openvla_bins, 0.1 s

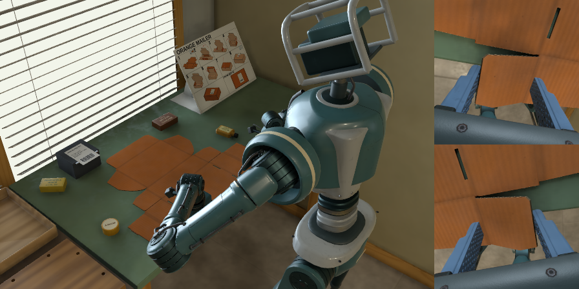R 159 98 1757, -15 85 51, 61 -33 72, 61. L -61 261 1541, 6 70 72, 61 -59 53, 61. Base. Camera 1165, 0 -80 -60

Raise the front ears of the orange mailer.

124 124 120 128 128 128 139 132 119 127 128 128 128 139 128 128 128
